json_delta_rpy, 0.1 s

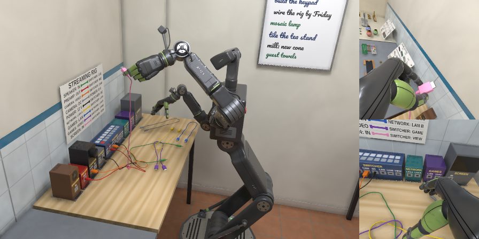R 468 -214 981, 13 46 -88, 95 -30 -2, 96, tips 15 -12 123, 21 106 124, 4 106 125, -13 107 122, -28 104 102. L 399 515 1478, 85 -16 -49, -18 -98 1, 8, tips 16 -29 125, 16 -60 125, 7 -45 63, -10 -43 56, -22 -42 51. Base. Camera -31 1621 1826, 18 -89 -42, -98 -21 4

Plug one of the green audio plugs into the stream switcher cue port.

{"left": {"position": {"x": -1.4, "y": -9.8, "z": -0.7}, "rotation": {"roll": 0.4, "pitch": 0.2, "yaw": -1.5}, "grip": 0.00}}
